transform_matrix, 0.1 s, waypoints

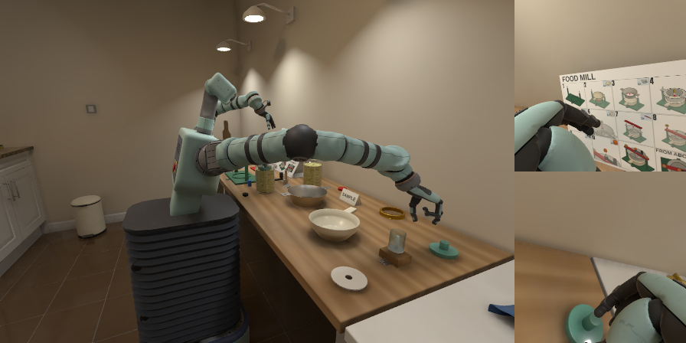R 632 -586 886, 8 3 -100, 65 -76 3, 21, tips 13 16 105, 13 63 105, 5 36 62. L 538 312 1101, 26 -22 -94, -66 -75 -1, 81, tips 13 10 103, 18 -89 104, 3 -90 105. Base. Camera -49 -1026 1210, 33 91 -25, 94 -35 -2
right matrix: 0.756 0.649 0.083 0.632 0.649 -0.760 0.028 -0.586 0.081 0.033 -0.996 0.886; gripper: 0.021; thumb: 0.013 0.016 0.105; index: 0.013 0.063 0.105; middle: 0.005 0.036 0.062
left matrix: 0.707 -0.656 0.263 0.538 -0.617 -0.755 -0.223 0.312 0.345 -0.005 -0.939 1.101; gripper: 0.081; thumb: 0.013 0.010 0.103; index: 0.018 -0.089 0.104; middle: 0.003 -0.090 0.105
base: 0.000 0.000 0.000

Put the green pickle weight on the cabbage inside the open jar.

right matrix: 0.782 0.623 0.033 0.645 0.624 -0.781 -0.037 -0.616 0.003 0.050 -0.999 0.871; middle: 0.006 0.036 0.062
left matrix: 0.702 -0.665 0.254 0.538 -0.626 -0.747 -0.224 0.312 0.339 -0.002 -0.941 1.102; middle: 0.003 -0.089 0.105
base: 0.001 0.000 0.000
